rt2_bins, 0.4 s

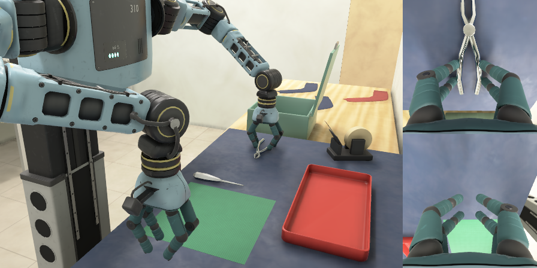R 358 -254 102, 0 0 -100, -100 -1 0, 21, tips 19 -19 131, 19 19 131, -19 19 131, -19 -19 131. L 338 457 14, 0 0 -100, -100 -1 0, 31, tips 19 22 130, 19 -25 131, -19 -32 131, -19 30 131. Base. Camera 623 -688 485, -39 85 -35, 91 42 1

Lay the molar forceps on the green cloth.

0 128 128 128 128 128 128 207 128 128 128 128 128 128 128 128 128 128 128 128 129 108 163 128 128 128 219 128 128 128 128 129 127 128 129 128 128 128 128 128 128 128
